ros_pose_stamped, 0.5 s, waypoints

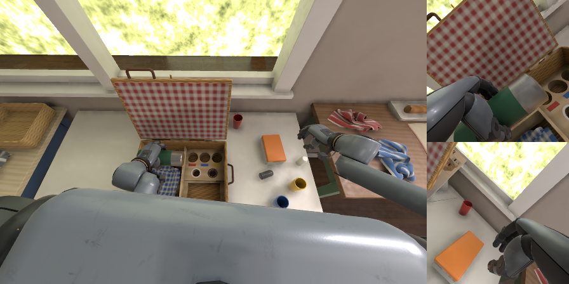R 465 -351 994, 9 3 -100, 95 29 10, 26, tips 16 25 124, 25 68 125, 6 68 125, -13 40 66. L 342 256 959, 14 0 -99, -99 -5 -14, 59, tips 17 -10 124, 27 -85 125, 6 -85 124, -16 -85 121. Base. Head 6 63. Camera 115 7 1600, 45 5 -89, 10 -99 0
right_pose: {position: {x: 0.4646, y: -0.3507, z: 0.9939}, orientation: {x: 0.596, y: 0.801, z: 0.039, w: 0.029}}
right_gripper: {position: 0.0263}
right_thumb: {thumb_x: 0.0164, thumb_y: 0.0253, thumb_z: 0.1239}
right_index: {index_x: 0.0254, index_y: 0.0682, index_z: 0.1245}
right_middle: {middle_x: 0.0056, middle_y: 0.0680, middle_z: 0.1248}
right_ring: {ring_x: -0.0131, ring_y: 0.0399, ring_z: 0.0663}
left_pose: {position: {x: 0.3415, y: 0.2563, z: 0.9592}, orientation: {x: -0.722, y: 0.688, z: -0.051, w: 0.052}}
left_gripper: {position: 0.0591}
left_thumb: {thumb_x: 0.0169, thumb_y: -0.0095, thumb_z: 0.1235}
left_index: {index_x: 0.0270, index_y: -0.0849, index_z: 0.1246}
left_middle: {middle_x: 0.0056, middle_y: -0.0853, middle_z: 0.1242}
left_ring: {ring_x: -0.0160, ring_y: -0.0854, ring_z: 0.1211}
base: {forward: 0.0000, left: 0.0000, turn_left: 0.000}
head: {pan: 0.101, tilt: 1.098}

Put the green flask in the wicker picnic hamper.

right_pose: {position: {x: 0.4628, y: -0.3520, z: 0.9941}, orientation: {x: 0.597, y: 0.801, z: 0.040, w: 0.030}}
right_gripper: {position: 0.0262}
right_thumb: {thumb_x: 0.0166, thumb_y: 0.0258, thumb_z: 0.1239}
right_index: {index_x: 0.0252, index_y: 0.0676, index_z: 0.1245}
right_middle: {middle_x: 0.0056, middle_y: 0.0675, middle_z: 0.1248}
right_ring: {ring_x: -0.0131, ring_y: 0.0398, ring_z: 0.0663}
left_pose: {position: {x: 0.3413, y: 0.2551, z: 0.9609}, orientation: {x: -0.722, y: 0.688, z: -0.051, w: 0.053}}
left_gripper: {position: 0.0443}
left_thumb: {thumb_x: 0.0203, thumb_y: -0.0455, thumb_z: 0.1156}
left_index: {index_x: 0.0251, index_y: -0.0635, index_z: 0.1217}
left_middle: {middle_x: 0.0056, middle_y: -0.0741, middle_z: 0.1227}
left_ring: {ring_x: -0.0161, ring_y: -0.0803, ring_z: 0.1209}
base: {forward: 0.0046, left: 0.0001, turn_left: 0.040}
head: {pan: 0.100, tilt: 1.098}
